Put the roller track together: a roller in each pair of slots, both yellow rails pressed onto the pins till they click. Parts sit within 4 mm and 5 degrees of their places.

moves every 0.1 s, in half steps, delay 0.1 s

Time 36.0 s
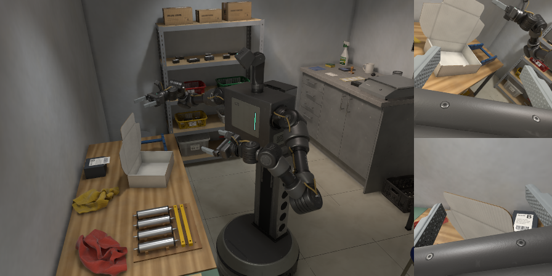C526 R395639649422507438438503579110e453669744 L495649550428507569564469571110e587688490

hold
R500496500 L500496500
R500486500e500486500 L500486500e500486500
R500470500e500472500 L500472500e502470501
R502456501e500458500 L500456500e500458500
R502448501e499444504 L502448501e497450497
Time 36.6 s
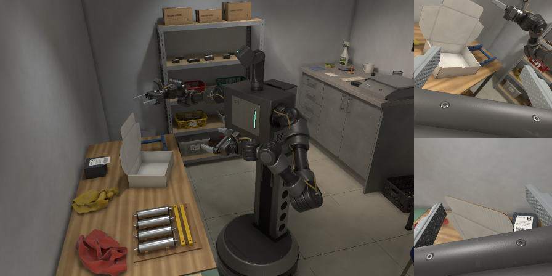C526 R395634650422507438438503579110e453663745 L495643550428507569564469571110e587683490

R502446501e499442504 L502446501e497450497
R500448500e499444502 L500450500e499452497
R501454498e500452500 L500454500e500454500
R501454498e500452500 L500452500e500454500
R500456500e501458498 L500454500e500454500
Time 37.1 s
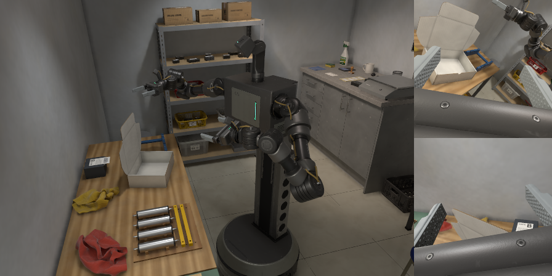C526 R395622649422507438438503579110e452652745 L495632550428507569564469571110e586673490

R500454500e500456500 L500454500e500456500
R500456500e500456500 L500456500e500456500
R500456500e500458500 L500458500e502458501
R500456500e500458500 L500456500e500456500
R500460500e501462498 L501458498e502458501
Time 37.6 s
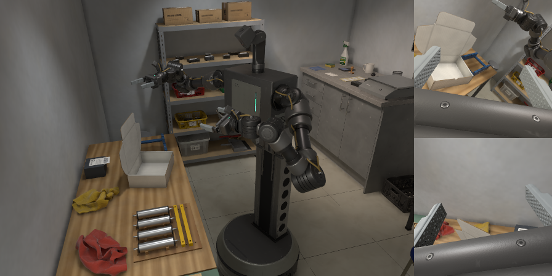C526 R395610649422507438438503579110e452640745 L495620550428507569564469571110e586661490

R500470500e504478495 L501468498e505466504
R502484501e504492495 L500484500e507482504
hold
R500500500
hold
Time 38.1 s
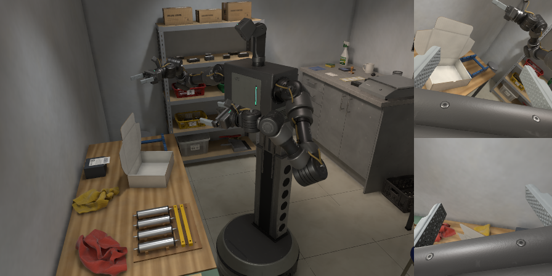C526 R395605650422507438438503579110e453635744 L495615550428507569564469571110e587654490

hold
hold
L502500501 B499500499
B495500492
B488500480
B481501466
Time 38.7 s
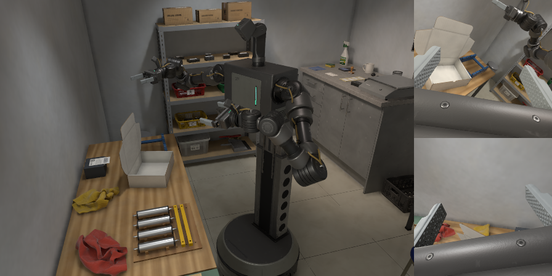C526 R396605651421507439439503579110e454635746 L495615550428507569564469570110e587655491

R507496511 L504496508 B474501454
B468502445
L503496505 B463502437
R504498501 B460503430
B458503427
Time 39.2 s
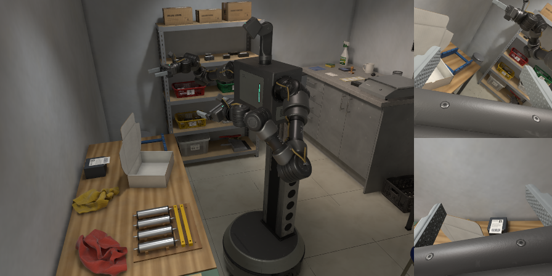C526 R414605690411507454454503589110e489635772 L493615573442507581576469557110e573654497

L502500501 B456503425
B455503425
B456503426
B461503432
L499500496 B464502438
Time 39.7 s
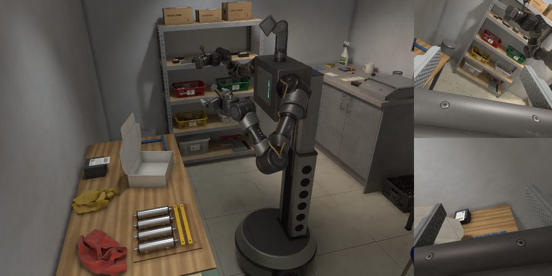C526 R462605746402507483483503599110e563636802 L501615611469507595590469531110e551655516

B468502447
B475501458
R495500496 B482501468
L497502497 B489501480
L495502496 B496501490
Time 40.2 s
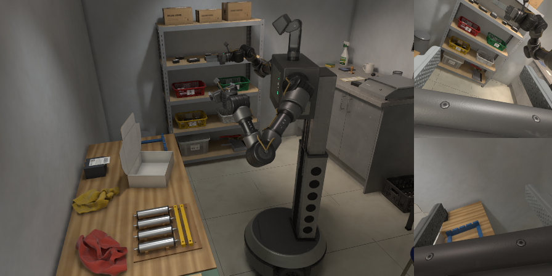C526 R493605768400507499499503600110e595636807 L510615628485507599594470517110e545654525

R493502496 B506501490
L495502496 B518500478
R494502500 B529500461
L490502505 B538499447
R492506510 L491502509 B546498436
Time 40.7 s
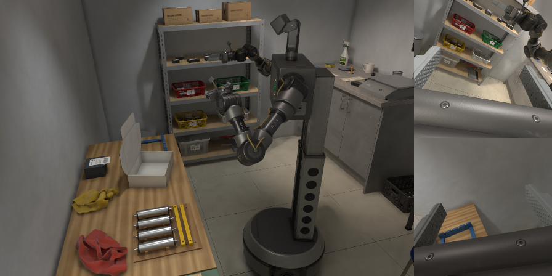C526 R495605778401507508508502600110e602635810 L501615637493507600595469509110e523654534

B553497427
B555496425
R502500501 L499500502 B557496423
B557496425
B553496431
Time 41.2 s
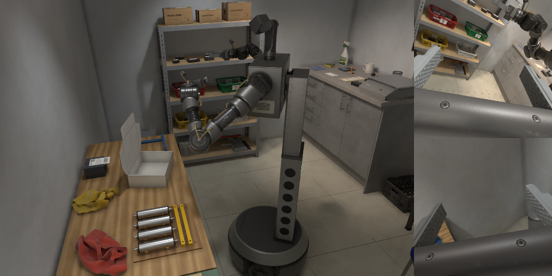C526 R503605809405507531531503595110e614635814 L474615671517507598594469486110e476654562

B546497438
R504498499 B538497449
B529498463
R504496493 L507496492 B518499478
B508499494
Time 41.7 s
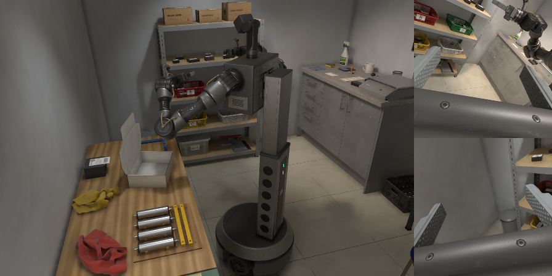C526 R516606836414507551551503586110e626636815 L458615707538507592589469465110e435654600

R501496492 L503498491 B503499510
B506499527
R497498497 L499500496 B512499543
B516500556
R486504504 L489504503 B518500566
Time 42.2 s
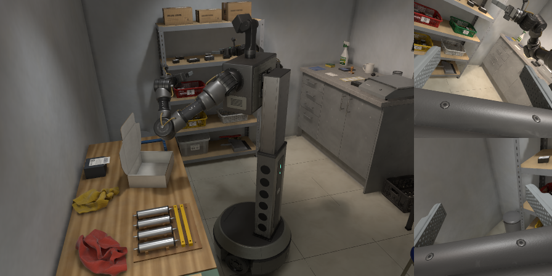C526 R500605832411507544544503590110e605635823 L453614699531507595591470473110e439654589

L492502497 B519500570
B519500569
B518500564
B515500555
B511500542
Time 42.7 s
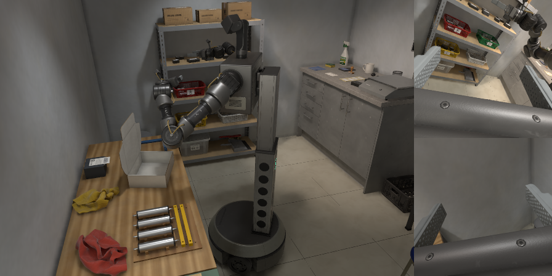C526 R457605818403507523524503597110e567635832 L440615678509507599595469493110e451654569

B506500525
R506498502 L503498503
R510496501
R509498503
L501500503
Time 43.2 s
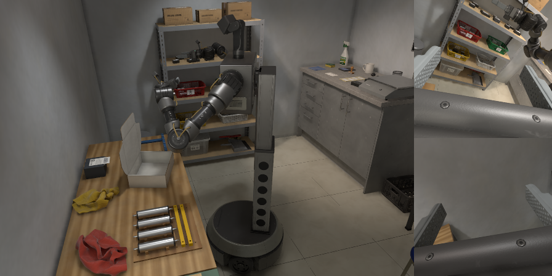C526 R443605811401507515516503599110e551635834 L438615670501507600595469501110e457654562

hold
hold
hold
hold
hold
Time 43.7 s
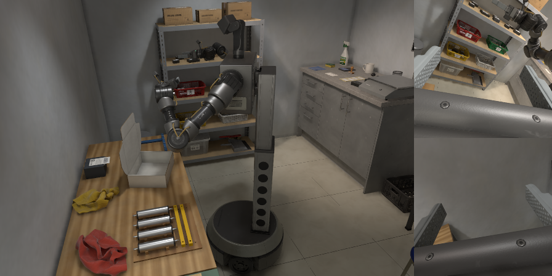C526 R443605811401507516516503599110e552635834 L437615670501507600595469501110e456654563

hold
hold
L490506486495496496496
L482512473488492492492
L474518458479488487500
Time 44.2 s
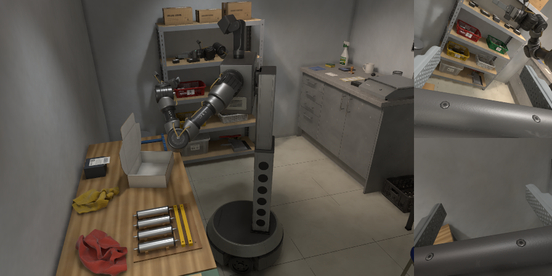C526 R443605812401507516516503599110e552635834 L437615670501508600595469502110e457654562

L472524451474486483496
L472528446472484482500
L473532447472482482496
L473532447472480482500
L475532448470478482496
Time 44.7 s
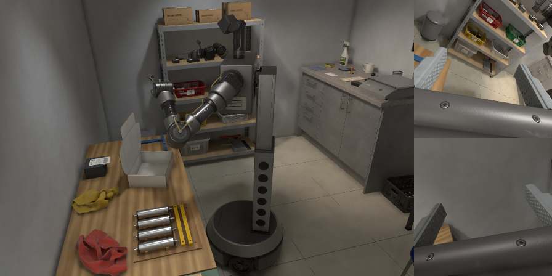C526 R443605811401507516516503599110e552635834 L429623656489532594587457524094e459640550

L479532449472476482500
L481532449472476484496e507448473
L484534448473476485500e511444472
L484534446473476485496e513442473
L486534447475474485500e511448478
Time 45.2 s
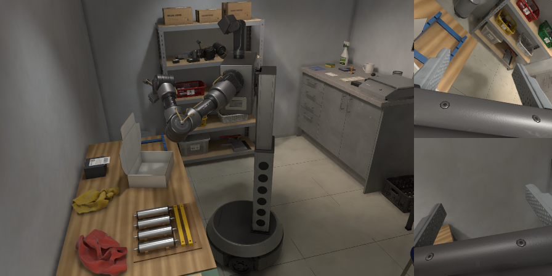C526 R443605811401507516516503599110e552635834 L424631643478555580573454552082e462627543

L486534447475472485496e511450480
L487536445475472487500e509456484
L487538445475472487496e506460489
L487538443476472490500e508462490
L490540442476470490496e504462493
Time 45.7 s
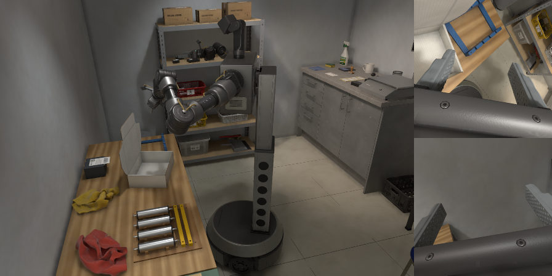C526 R443605811401507516516503599110e552635834 L421639631469572562554460574074e464618539

L492540441476470490500e504462493
L493542439477470492496e502468494
L494542437477468494500e506468494
L494546435477468494496e508462494
L496548431477468494500e509460492
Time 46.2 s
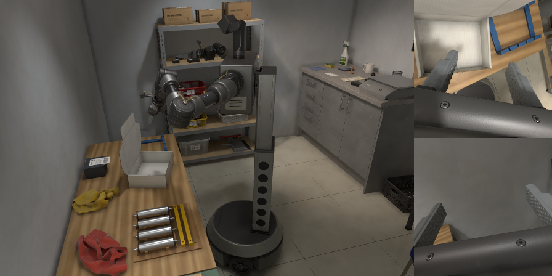C526 R443605811401507516516503599110e552635834 L419651614461586534526475593062e466607537

L498548430478468497500e507466498
L501552427478468497500e508470496
L501558420477468499500e508476496
L502564417477466499500e503486499
L504568411478466501497e505496497
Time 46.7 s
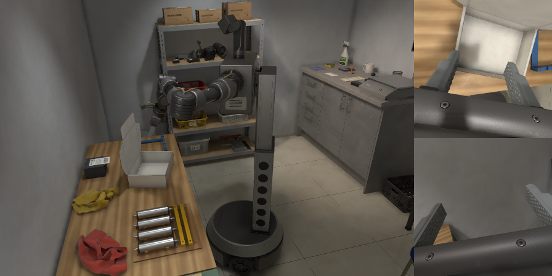C526 R443605811401507516516503599110e552635834 L418664595458590506499493600062e468600536

L508572408480470502500e514512490
L508574408485478501500e527524482
L511576411491486501500
L513576411496494501500
L514576414
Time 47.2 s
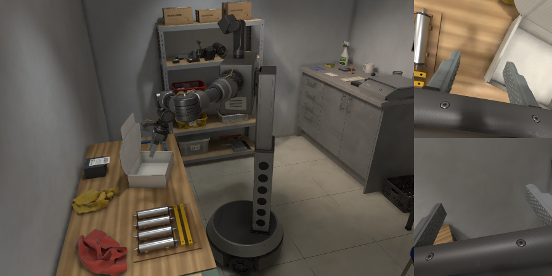C526 R443605812401507516516503599110e552635834 L419681575458590486479505598059e474604532

L515576417
L515576417
L514576418
L517576417
L516576419
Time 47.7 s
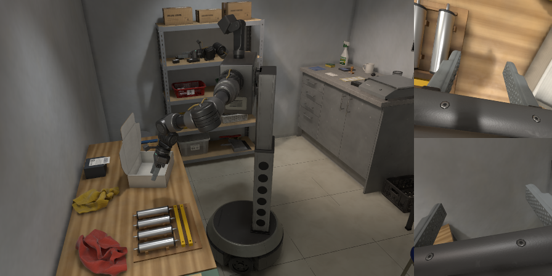C526 R443605811401507516516503599110e552635834 L424702551458590485478506597059e495611524

L516570427
L514560439
L509546454
L506532468
L503516484
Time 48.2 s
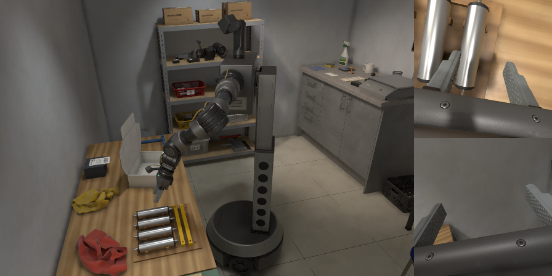C526 R443605811401507516516503599110e552635834 L427718535458590485478506597059e497612523

hold
L500500500
hold
hold
L497522491
L491544482500498500500
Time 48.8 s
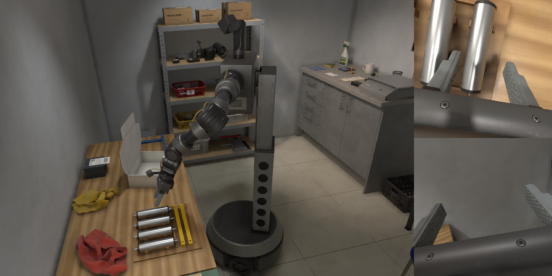C526 R443605811401507516516503599110e552635834 L427720533458589485478506597059e497613524

L485558480
L477556486500498500500
L480546491
L485532495
L494516498e492516506
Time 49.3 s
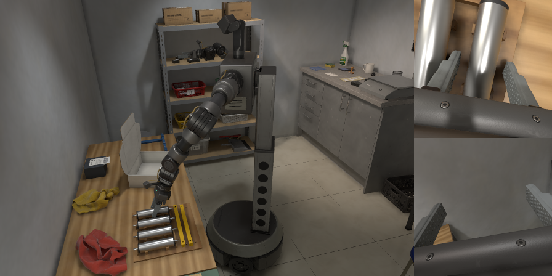C526 R443605811401507516516503599110e552635834 L423732530458590485477506597059e487617527

Le504508499
hold
L498498499499500502460
L498500499500500500460
L500500500500500500460
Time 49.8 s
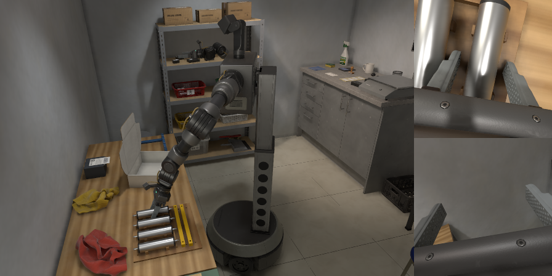C526 R443605811401507516516503599110e552635834 L423734529458589485477506597053e486619528

L499500502500500500460
L500500500500500500462
hold
L500500500
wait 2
L500482500
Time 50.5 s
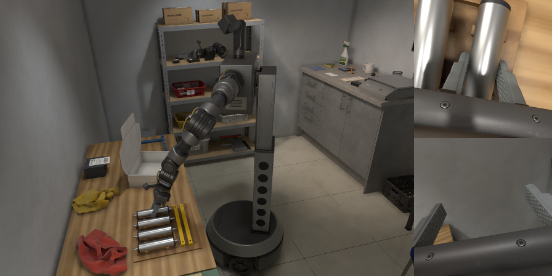C526 R443605811401507516516503599110e552635834 L423734530458589485477506597037e486619528

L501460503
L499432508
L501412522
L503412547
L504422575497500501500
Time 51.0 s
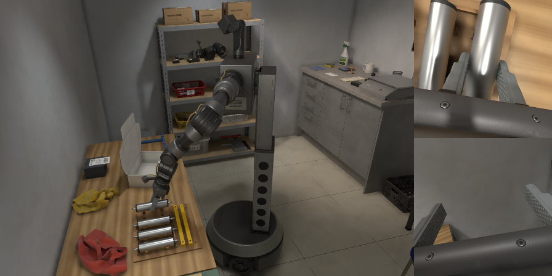C526 R443605811401507516516503599110e552635834 L423722531458589485477506597037e492614525

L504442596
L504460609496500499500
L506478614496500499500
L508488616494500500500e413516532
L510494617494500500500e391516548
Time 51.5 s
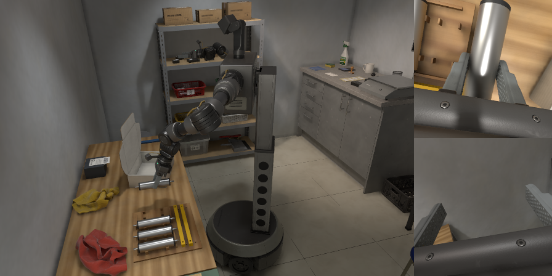C526 R443605811401507516516503599110e552635834 L424709557458589482477509597037e485614528

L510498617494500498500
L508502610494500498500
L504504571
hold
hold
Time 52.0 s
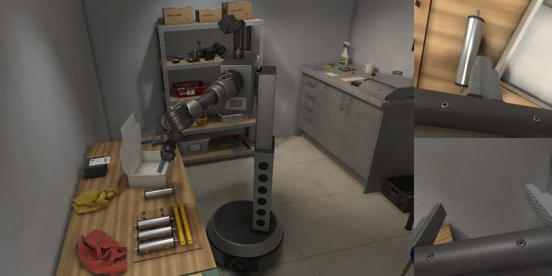C526 R442606812402507516516503599110e552635834 L426708581458588478477513596000e461618542

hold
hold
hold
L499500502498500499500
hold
